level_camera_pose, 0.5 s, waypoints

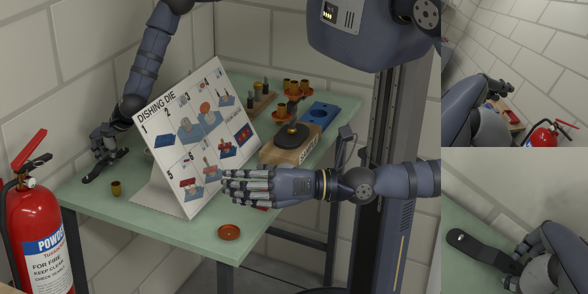R -347 969 1554, 0 100 0, -88 0 48, 9, tips 15 30 124, 15 63 125, 6 43 68, -9 40 60, -21 39 54. L 38 686 1048, -81 18 56, 58 32 75, 96, tips 15 12 123, 21 -106 124, 4 -106 125, -13 -107 122, -28 -104 102. Base. Camera 989, -1 51 86, 100 2 0
R413742639500600500412500548009t500500500i500500500m500500500r500500500l500500500 L509671512419518556558532575096t500500500i500500500m500500500r500500500l500500500 B500500500

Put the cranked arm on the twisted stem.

R414732638500600500413500549000t503522493i504479492m500501495r499501497l500502497 L510671512
